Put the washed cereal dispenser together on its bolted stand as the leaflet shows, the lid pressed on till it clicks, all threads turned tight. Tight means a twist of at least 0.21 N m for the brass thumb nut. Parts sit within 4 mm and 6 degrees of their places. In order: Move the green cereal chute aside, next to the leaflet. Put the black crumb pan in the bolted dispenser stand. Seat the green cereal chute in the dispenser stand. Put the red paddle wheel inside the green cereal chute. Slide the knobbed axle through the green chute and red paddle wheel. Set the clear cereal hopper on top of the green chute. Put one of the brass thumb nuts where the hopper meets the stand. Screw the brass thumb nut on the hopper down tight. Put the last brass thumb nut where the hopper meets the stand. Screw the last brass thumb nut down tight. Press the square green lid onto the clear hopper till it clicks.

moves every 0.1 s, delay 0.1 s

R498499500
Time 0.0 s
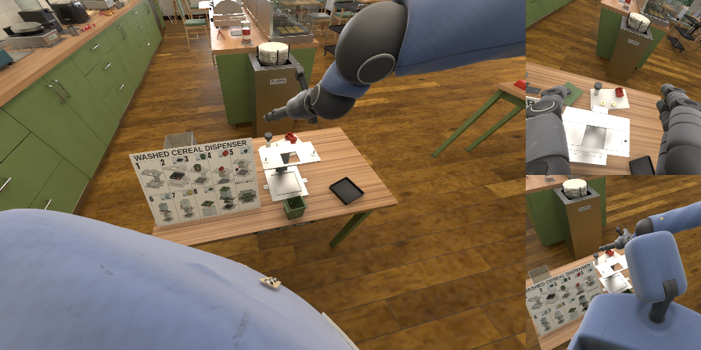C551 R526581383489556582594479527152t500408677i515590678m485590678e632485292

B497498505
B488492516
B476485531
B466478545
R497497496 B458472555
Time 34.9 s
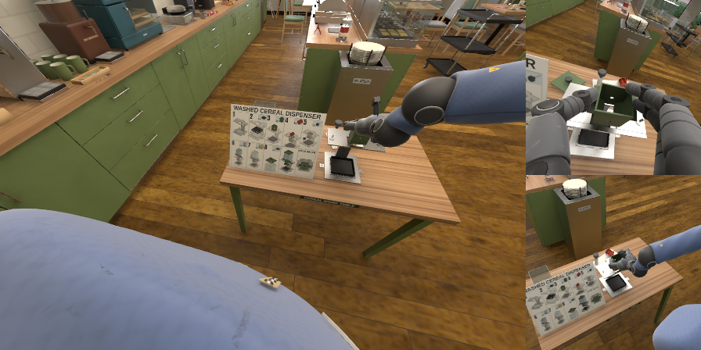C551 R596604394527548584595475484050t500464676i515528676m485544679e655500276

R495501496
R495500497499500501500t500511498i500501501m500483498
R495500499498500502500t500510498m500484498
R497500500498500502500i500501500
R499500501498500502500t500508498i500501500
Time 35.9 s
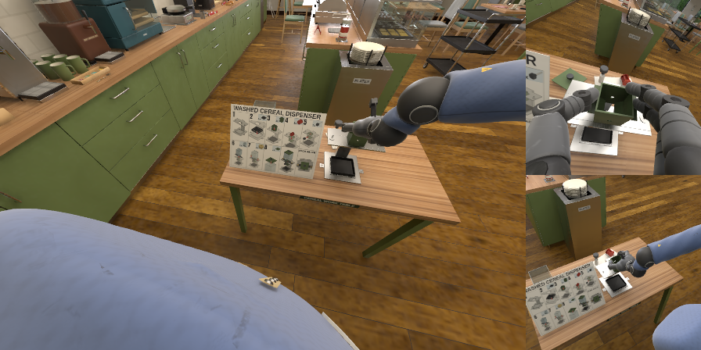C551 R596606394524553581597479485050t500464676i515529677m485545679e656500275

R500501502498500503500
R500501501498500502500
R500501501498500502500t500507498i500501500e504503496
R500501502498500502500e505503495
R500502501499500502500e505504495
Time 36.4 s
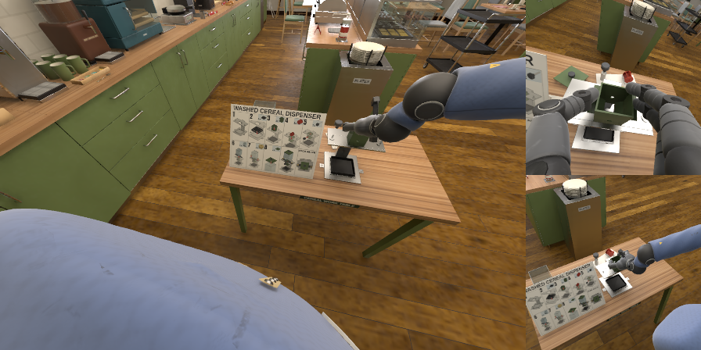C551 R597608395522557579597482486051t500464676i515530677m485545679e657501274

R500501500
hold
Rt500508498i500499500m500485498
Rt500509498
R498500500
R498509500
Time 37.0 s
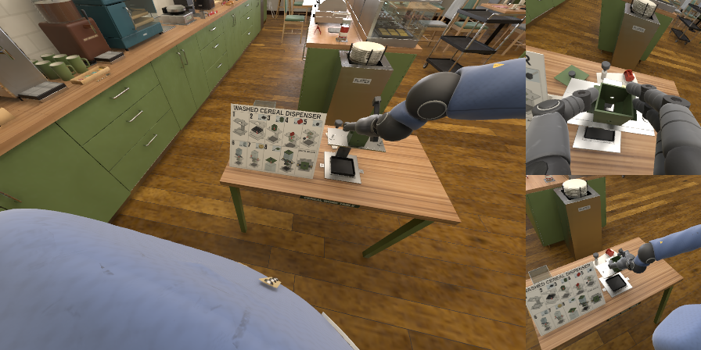C551 R597608396521558579598483486051t500464676i515530677m485544679e658501273

R499518500
R499522500
R499521500
R499516500
R499512499
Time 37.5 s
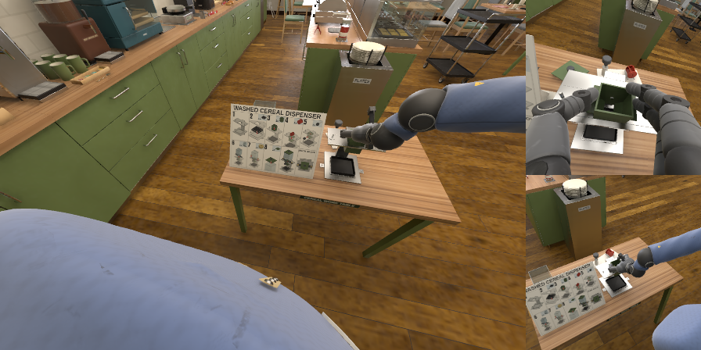C551 R597619396521558579598483486051t500464676i515529677m485544679e659509276

R498507500
R498505500
R498503500
hold
hold
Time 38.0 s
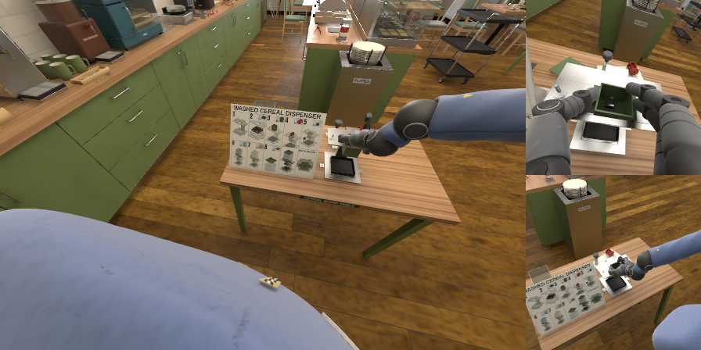C551 R597622396521558579598483486051t500464676i515529677m485544679e660512277

Rt500504499m500493499
Rt500499500m500499500
Rt500498500i500502500m500502500
Rt500497500i500503500m500503500
Rt500496500i500505500m500504500
Rt500490500i500513501m500507500
Rt500484500i500516501m500508499
Rt500483500i500514501m500504499
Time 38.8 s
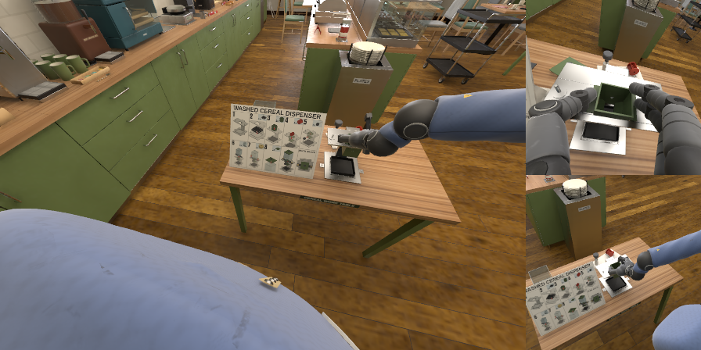C551 R597622396521558579598484486068t500456676i515541678m485552679e660512277

Rt500485500m500499499
R498501499499500500500t500489500m500496500
R496496492
R493486479i500501500e501486491
R492480475t500501501e501482489
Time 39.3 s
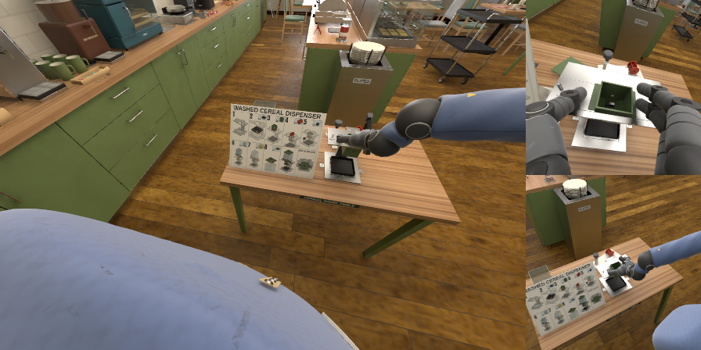C551 R596620391520558579598484486085t500442676i515549678m485550678e660509275

R493483480t500506501e501486491
R496491489t500507500
R498496496t500505500
hold
hold
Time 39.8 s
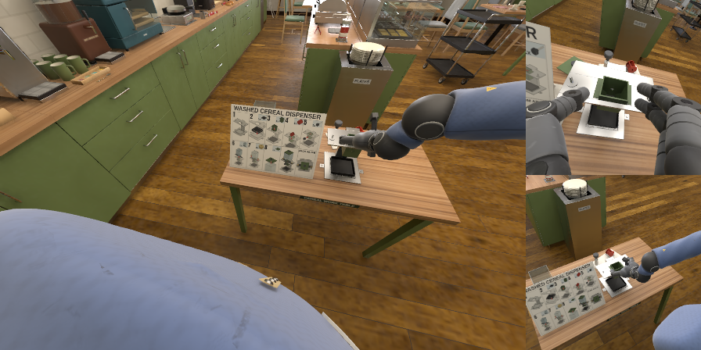C551 R595616386521558579598484486078t500448677i515549678m485550678e660504273

hold
R511494501499505503500t500505500i500495500m500495500
R526490501497511507500
R537490501496515509500t500505500i500495500m500495500
R543492500495518510500t500505500i500496500m500495500e503492488
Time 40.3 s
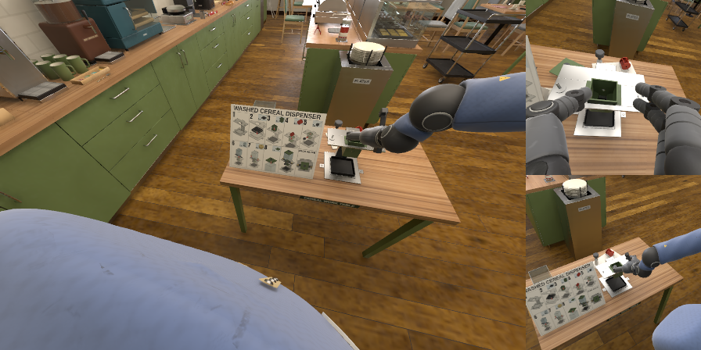C551 R605613386526563573596492473070t500453677i515545678m485545678e661502269

R546494499494520510500t500505500i500497500e501492491
R546497498494521509500t500503500e500496496
R546500498495522508500t500505499i500496499m500496499
R547501498495523507500t500500499i500499500m500499500
R547503498494524505500t500499500
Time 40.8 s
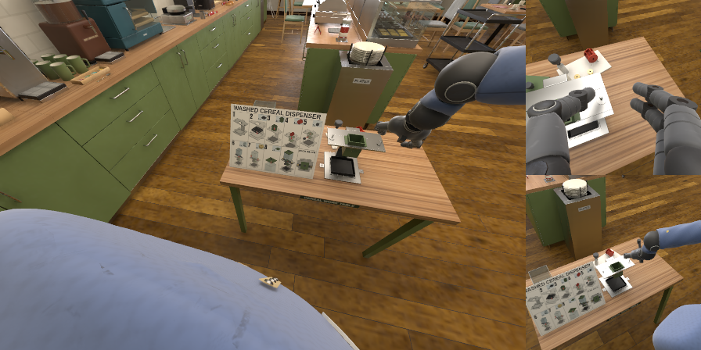C551 R633613385539575553578504437059t500459676i515541677m485540678e662500266

R546504498495524504500m500501500
R545505499495523503500e493506516
R546506499495523502500e491507519
R545508500496524501500e489508522
R545510501497524500500e482500527
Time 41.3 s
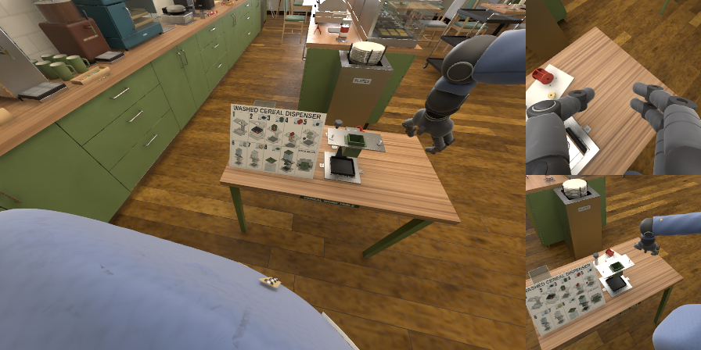C551 R660617384551582525542501409062t500457676i515541678m485541678e658502274

R545510502498523499500e481503529
R545510503498522498500e485515529
R545513502498522498500
R545515502499522497500
R544517503500521496500
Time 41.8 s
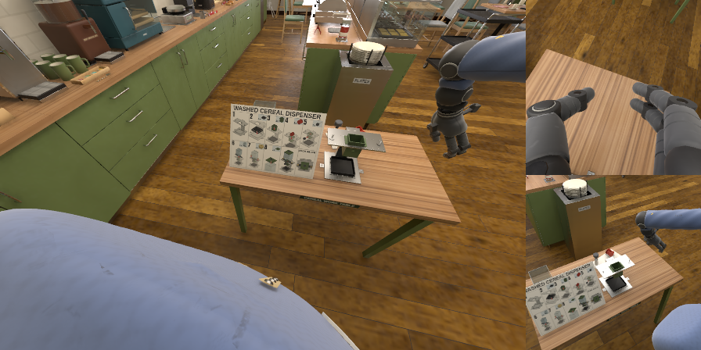C551 R686625384557582498500497400062t500457676i515541678m485541678e650509288

R543517503500519495500
R540516501500518494500
R536515500500516494500
R527512500501511495500
R517507500501507496500
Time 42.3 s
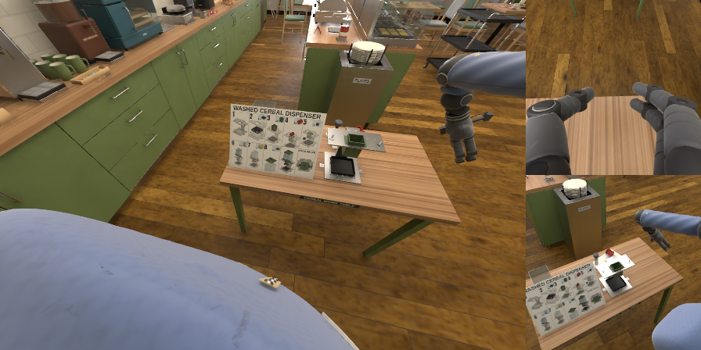C551 R706633384559578480469498405062t500457676i515541678m485541678e644524300

R509503499500504497500
R503501500
R500499500500500499500
hold
hold
R499498500
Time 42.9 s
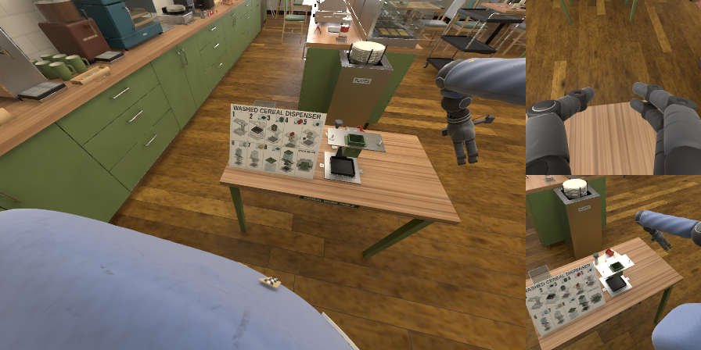C551 R711635384560577477464500407062t500457676i515541678m485541678e641530304

B500500501
B500500509
B500500523
B500500538
B500501551
B501501560
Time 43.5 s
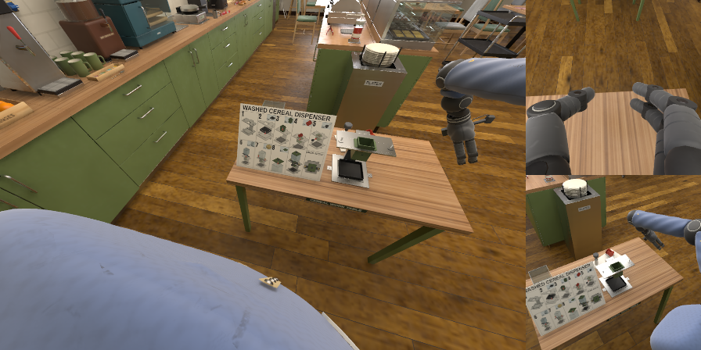C551 R710635384560577477464500407062t500457676i515541678m485541678e639530308

B501500565
B500501566
B500501563
B501501555
B501500542
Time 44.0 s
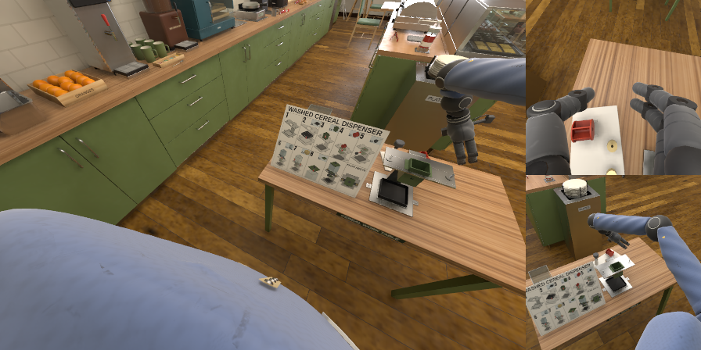C551 R711635384560576477464500407062t500457676i515541678m485541678e639530307

B500500527
B500500512
hold
hold
hold
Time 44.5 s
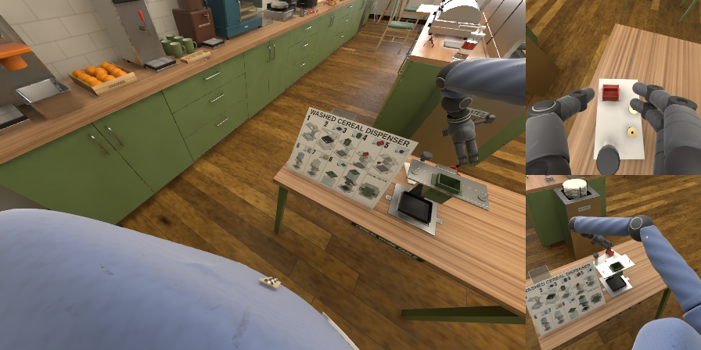C551 R711635384560576477464500407062t500457676i515541678m485541678e641530304

hold
R497508500
R496519500
R495527500
R495528500
